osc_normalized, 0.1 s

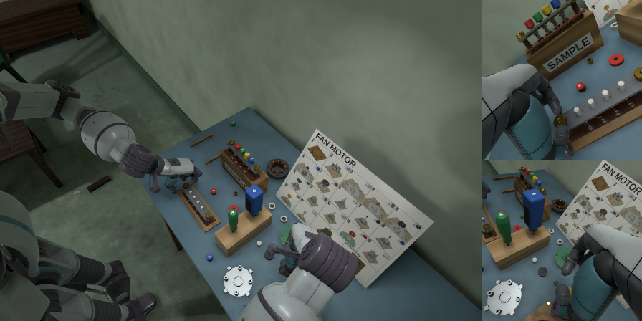R 534 -360 201, -30 7 -95, 77 61 -20, 8, tips 24 38 133, 26 78 136, 9 54 92. L 447 92 49, 1 1 -100, -100 -6 -1, 11, tips 25 -36 133, 27 -78 135, 9 -56 87. Base. Camera 286 -554 999, 32 53 -79, 84 -55 -2

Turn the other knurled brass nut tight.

[0.000, 0.000, 0.000, 0.000, 0.000, 0.000, 0.87, 0.000, 0.000, 0.000, 0.000, 0.000, 0.000, 0.000, 0.000, 0.000, 0.000, 0.000, 0.000, 0.000, 0.000, 0.000, 1.00, 0.001, -0.021, -0.003, 0.003, 0.019, -0.003, 0.000, 0.000, 0.000, 0.000, 0.000, 0.000]
